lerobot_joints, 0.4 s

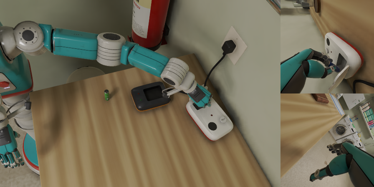R joints 112 8 -93 114 -113 93 -74, 317 58 73, 0 0 -100, 100 0 0, 63, tips 10 -8 81, 14 69 82, 3 70 83, -8 70 80, -19 69 68. L joints 65 73 -33 43 48 -52 -30, 329 595 64, -16 59 -79, -97 -26 0, 8, tips 11 -22 82, 14 -40 83, 1 -40 83, -7 -27 44, -14 -26 40. Torso joints 277. Camera 570 260 678, -45 22 -86, 33 94 7
{"right_j1.pos": 112.0, "right_j2.pos": 7.7, "right_j3.pos": -93.5, "right_j4.pos": 113.5, "right_j5.pos": -112.7, "right_j6.pos": 92.9, "right_j7.pos": -74.1, "right_grip.pos": 100, "right_thumb_x.pos": 9.8, "right_thumb_y.pos": -7.6, "right_thumb_z.pos": 81.3, "right_index_x.pos": 13.9, "right_index_y.pos": 69.4, "right_index_z.pos": 82.1, "right_middle_x.pos": 2.6, "right_middle_y.pos": 69.8, "right_middle_z.pos": 82.7, "right_ring_x.pos": -8.3, "right_ring_y.pos": 70.1, "right_ring_z.pos": 80.3, "right_little_x.pos": -18.6, "right_little_y.pos": 68.6, "right_little_z.pos": 67.6, "left_j1.pos": 65.2, "left_j2.pos": 73.5, "left_j3.pos": -33.4, "left_j4.pos": 43.4, "left_j5.pos": 47.8, "left_j6.pos": -52.3, "left_j7.pos": -30.4, "left_grip.pos": 13, "left_thumb_x.pos": 10.9, "left_thumb_y.pos": -22.3, "left_thumb_z.pos": 82.4, "left_index_x.pos": 14.2, "left_index_y.pos": -40.3, "left_index_z.pos": 83.1, "left_middle_x.pos": 1.4, "left_middle_y.pos": -40.2, "left_middle_z.pos": 83.2, "left_ring_x.pos": -6.5, "left_ring_y.pos": -26.6, "left_ring_z.pos": 43.8, "left_little_x.pos": -14.4, "left_little_y.pos": -25.5, "left_little_z.pos": 39.7, "t1.pos": 276.6}

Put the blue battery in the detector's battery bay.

{"right_j1.pos": 112.0, "right_j2.pos": 7.7, "right_j3.pos": -93.5, "right_j4.pos": 113.5, "right_j5.pos": -112.7, "right_j6.pos": 92.9, "right_j7.pos": -74.1, "right_grip.pos": 100, "right_thumb_x.pos": 9.8, "right_thumb_y.pos": -7.6, "right_thumb_z.pos": 81.3, "right_index_x.pos": 13.9, "right_index_y.pos": 69.4, "right_index_z.pos": 82.1, "right_middle_x.pos": 2.6, "right_middle_y.pos": 69.8, "right_middle_z.pos": 82.7, "right_ring_x.pos": -8.3, "right_ring_y.pos": 70.0, "right_ring_z.pos": 80.3, "right_little_x.pos": -18.6, "right_little_y.pos": 68.6, "right_little_z.pos": 67.6, "left_j1.pos": 62.1, "left_j2.pos": 72.4, "left_j3.pos": -33.1, "left_j4.pos": 40.8, "left_j5.pos": 49.4, "left_j6.pos": -48.4, "left_j7.pos": -30.7, "left_grip.pos": 0, "left_thumb_x.pos": 9.7, "left_thumb_y.pos": -29.8, "left_thumb_z.pos": 80.2, "left_index_x.pos": 13.4, "left_index_y.pos": -39.6, "left_index_z.pos": 82.3, "left_middle_x.pos": 2.3, "left_middle_y.pos": -34.2, "left_middle_z.pos": 80.7, "left_ring_x.pos": -5.8, "left_ring_y.pos": -26.6, "left_ring_z.pos": 43.5, "left_little_x.pos": -14.2, "left_little_y.pos": -25.5, "left_little_z.pos": 39.9, "t1.pos": 276.6}
